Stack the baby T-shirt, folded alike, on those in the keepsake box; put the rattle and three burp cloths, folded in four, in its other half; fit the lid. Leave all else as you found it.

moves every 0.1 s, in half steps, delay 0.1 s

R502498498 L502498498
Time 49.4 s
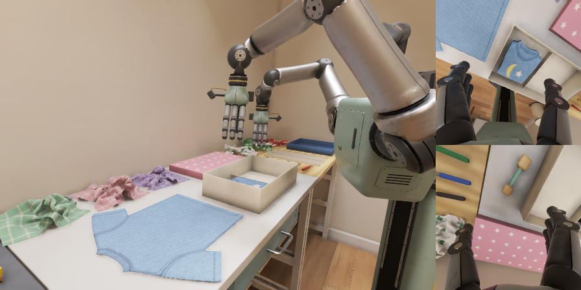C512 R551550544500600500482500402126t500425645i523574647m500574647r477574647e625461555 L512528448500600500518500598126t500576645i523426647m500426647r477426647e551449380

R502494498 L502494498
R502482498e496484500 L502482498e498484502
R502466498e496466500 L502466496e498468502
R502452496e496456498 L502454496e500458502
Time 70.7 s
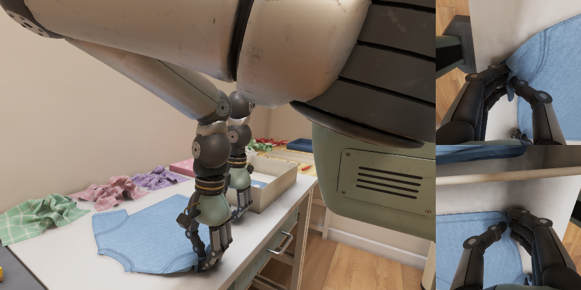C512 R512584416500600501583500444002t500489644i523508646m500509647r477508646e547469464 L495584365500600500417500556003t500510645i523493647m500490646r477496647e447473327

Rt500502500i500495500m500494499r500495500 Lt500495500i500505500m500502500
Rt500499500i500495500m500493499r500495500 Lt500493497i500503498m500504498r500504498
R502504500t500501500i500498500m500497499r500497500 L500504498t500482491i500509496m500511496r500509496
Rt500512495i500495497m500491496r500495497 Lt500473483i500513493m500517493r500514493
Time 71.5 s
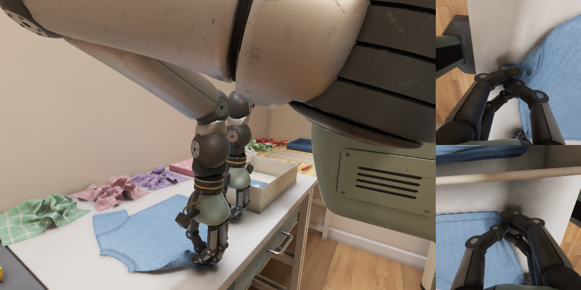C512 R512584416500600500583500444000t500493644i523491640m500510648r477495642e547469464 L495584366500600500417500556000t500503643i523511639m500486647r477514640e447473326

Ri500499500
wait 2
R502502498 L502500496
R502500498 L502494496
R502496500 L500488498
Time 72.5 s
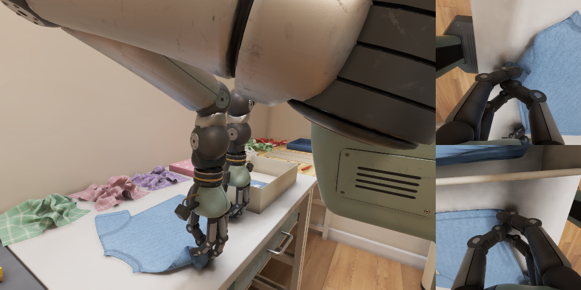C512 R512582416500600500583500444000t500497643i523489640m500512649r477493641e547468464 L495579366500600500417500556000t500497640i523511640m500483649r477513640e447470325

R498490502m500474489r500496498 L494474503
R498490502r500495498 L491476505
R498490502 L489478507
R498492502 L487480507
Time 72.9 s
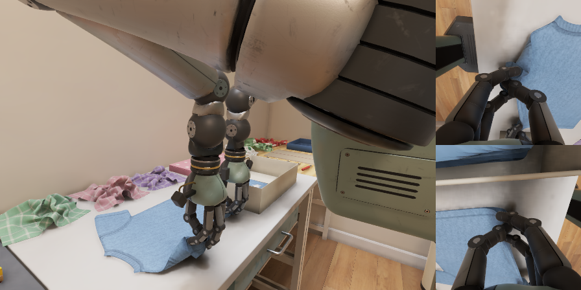C512 R511580416500600500583500444000t500498642i523489640m500513649r477493642e548466464 L493574367500600500417500556000t500497640i523511640m500483649r477513640e448466322

R498492502 L485480509
R496492502 L483482510
R496492502t500521486i500499499m500473488 L483482510
R496492502 L483484510
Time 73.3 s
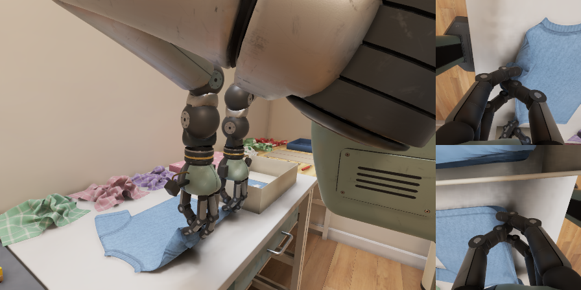C512 R510578417500600500583500444000t500499642i523489640m500514650r477492641e549465464 L489570370500600500417500556000t500497640i523511640m500483649r477513640e448463320

R498494502i500499500 L485488511
R498496502 L489492507
Rm500472488 L494494503
L498496502
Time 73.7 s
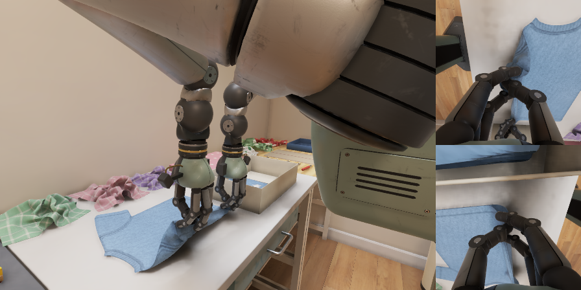C512 R509577418500600500583500444000t500500641i523488640m500514650r477491641e549464464 L486568372500600500417500556000t500497640i523511640m500483649r477513640e448462319

hold
hold
hold
Rr500496498
R502500500
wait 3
R500498500 L498496502
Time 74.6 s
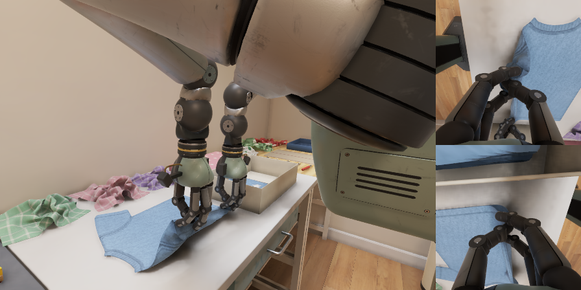C512 R509577418500600500583500444000t500500641i523488640m500514650r477491641e549465464 L485568372500600500417500556000t500497640i523511640m500483649r477513640e448462319

R498496502498500498500 L494492503e502492498
R494494503 L489490507498500498500e500494496
R491494505498500498500 L485488509496498496500e500496496
R489492505496500496500 L481488512496498496500e500496496
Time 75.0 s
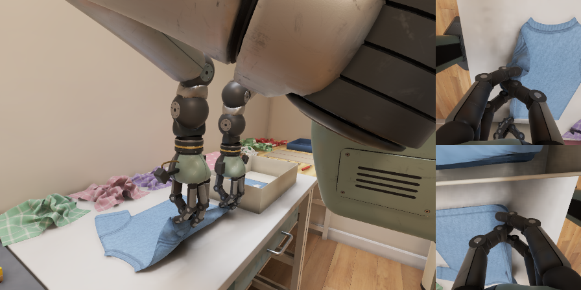C512 R508576419502600499583498444000t500500641i523488640m500514650r477491641e550464464 L483566374502600499417502556000t500497640i523511640m500483649r477513640e448461318

R489492505497500494500 L479488514498500496500e502494498
R489494507 L479490514498500496500
R489496505496500496500 L477492514496500496500
R489496505497498494500 L476494516497500494500
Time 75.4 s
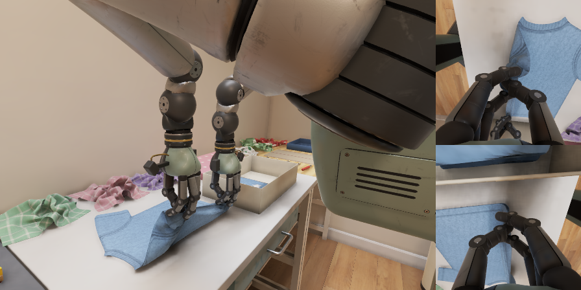C512 R506575420505600497583494444000t500500641i523488640m500514650r477490641e549464464 L479564377505600497417506556000t500497640i523511640m500483649r477513640e449460318

R489498507497500494500 L478496516497500494500
R489500505497500494500 L476500516497500494500
R491500505497500494500 L476504516497500494500
R491500507495500493500 L476506516495498493500
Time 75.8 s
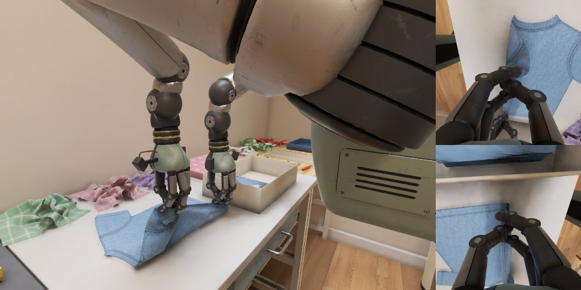C512 R503575421510599493583488445000t500500641i523488640m500514650r477490641e548465463 L473564381510599494418512556000t500497640i523511640m500483649r477513640e449461319

R491502507495500493500 L476508516495498493500
R491502505497500494500 L478510516497500494500
R491502505497500494500 L479512514496500496500
R491504505497500494500 L479512512496500496500
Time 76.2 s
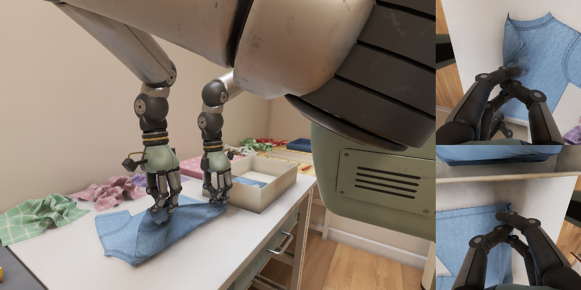C512 R501576423515598490582482445000t500500641i523488640m500514650r477490641e546466463 L468566384515598490418518555000t500497640i523511640m500483649r477513640e449463323

R491504505497500494500 L479514514497500494500
R493504505497500494500 L479514514497500494500
R491504505495500493500 L481514512497500494500
R491504505495500493500 L483514512497500494500t500484489
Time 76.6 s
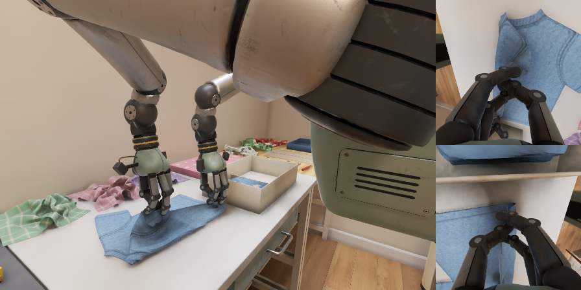C512 R499577424520597487581476446000t500501641i523488640m500514650r477490641e543467461 L463570388520597487419524554000t500496639i523511640m500482649r477514639e450466328

R492504503497500494500 L483518512497500494500
R492504503497500494500 L481520512497500494500i500501500
R493506505497500494500i500499500 L483520510497500494500m500528489
R493506505497500494500 L485518509496500496500t500484489
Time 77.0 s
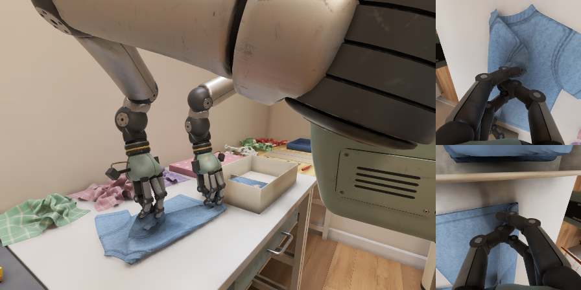C512 R497578425525595483579470447000t500502640i523488640m500514650r477489640e540469460 L459574390525595484421530553000t500495640i523511640m500482650r477514639e451470334

R496504504m500471487 L489516509496500498500i500502499
R498502502498500498500 L493512505498500498500t500484489m500529488
R500502500498500498500 L496506502498500498500m500530488
L498502500t500484489
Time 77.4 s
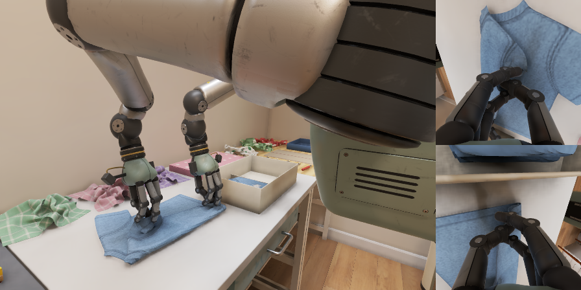C512 R496579427528594481578466448000t500502640i523487640m500514650r477489640e538470458 L456578392528594481422533552000t500494640i523513639m500481650r477514639e453474339

Li500501500
Rt500516489m500470487
hold
Rt500516489i500499499m500469486r500498499
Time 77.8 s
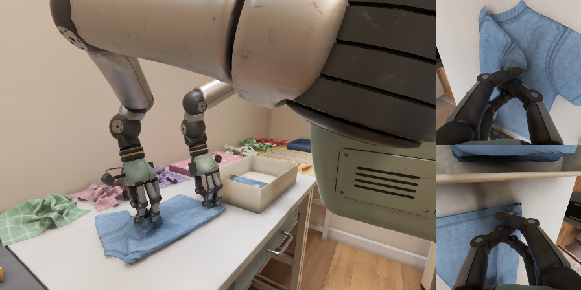C512 R496580427528594481578466448000t500504639i523487640m500515651r477488640e537471458 L456578392528594481422534552000t500494640i523513639m500480651r477514639e454474340

Rt500518489m500468486r500497499
Lt500484488
Ri500499500
Rt500517488
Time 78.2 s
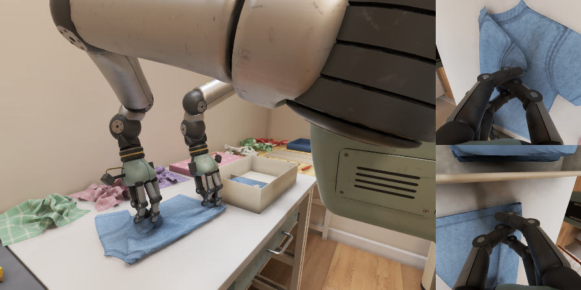C512 R496580427528594481578466448000t500505640i523487639m500517651r477486639e537471458 L456578392528594481422534552000t500494640i523514639m500480651r477514639e454474340

hold
hold
L506496497
R504496496502500502500 L509492493502500502500m500532487
R507494495504500504500 L513488489504500504500
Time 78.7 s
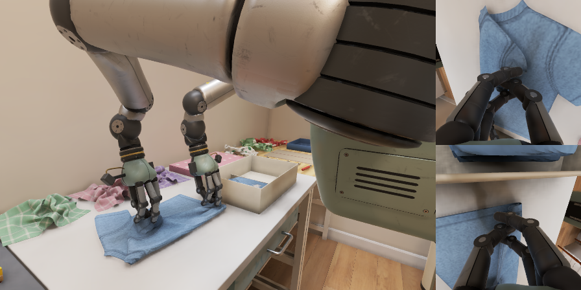C512 R496580427528594481578466448000t500505641i523486639m500517652r477485639e537471458 L456578392528594481422534552000t500494640i523514639m500480651r477514639e454474340

R507492493504500504500 L517484488504500504500
R509492493503500506500 L520482484504500504500
R511490491505502507500m500466485e512488505 L524482482505500507500
R513490491505502507500e512488505 L526484482505500507500
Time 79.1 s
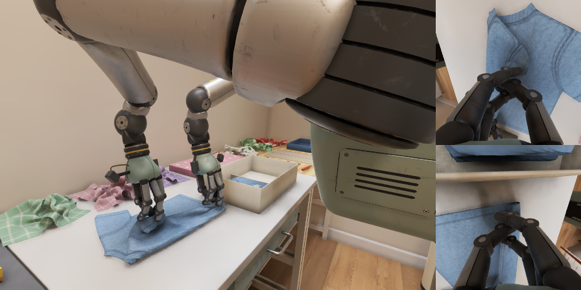C512 R497578425525595483579470447000t500506641i523486639m500517652r477485639e540469460 L459575390525595483421530553000t500493640i523514639m500480651r477514639e451471335

R513492491505500507500e510492505 L524484482505500507500
R511496491503500508500e510494505 L524488482503500506500
R511496491503500508500e511496507 L526492480503500506500
R513496491505500507500 L526494480505500507500
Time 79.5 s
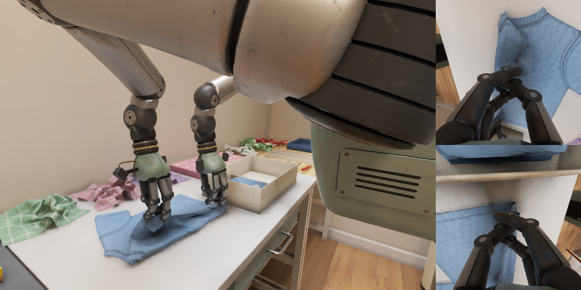C512 R499577424519597487580477445000t500505641i523486639m500517652r477485639e543467461 L464572386520597487419523554000t500494640i523514639m500480651r477514639e449468328

R515498489505500507500 L526494480505502509500
R515498489505500509500 L526494480505500509500
R515498491505500509500 L528496481505500507500e499490486
R515500491505500507500 L528498479503500506500
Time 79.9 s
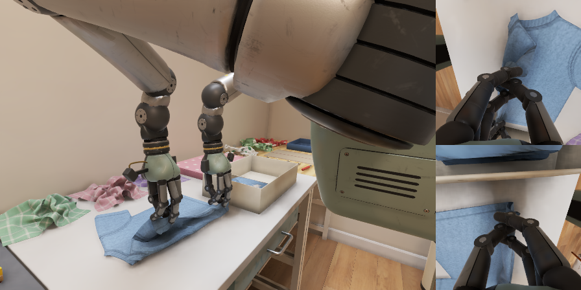C512 R502577422514599491582483445000t500505641i523486639m500517652r477485639e546466463 L470571382514599491418516555000t500494640i523514639m500480651r477514639e448467323

R515500489505500507500 L528498479503500508500
R513498489505500509500 L526498480505500509500
R515498489503500508500 L526498480505500507500
R515500489503500506500 L526500482505500507500
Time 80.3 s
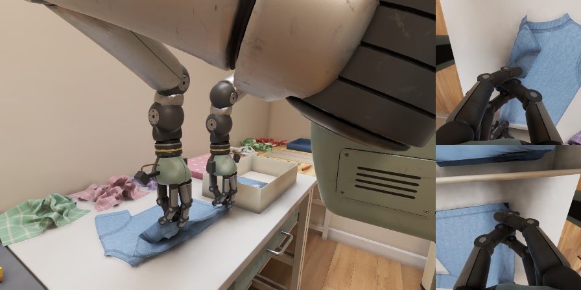C512 R504577420508600495582490444000t500506641i523486639m500518652r477485639e547465464 L476571378508600495417510555000t500493640i523514639m500480651r477514639e448465320

R515502489504500504500 L526504482503500506500
R515506489504500504500 L526512482504500504500
R517508490503500506500 L524516484504502504500
R515510489504500504500 L519516486502500504500
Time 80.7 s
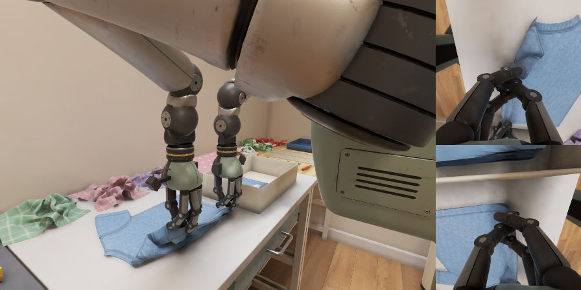C512 R507578418504600497583495444000t500505641i523486639m500517652r477485639e548466464 L481572375504600498417504556000t500494640i523514639m500480651r477514639e447465319

R513510491504500504500 L517516488502500504500
R511508493 L513512491
R507504495 L509508493502500502500
hold
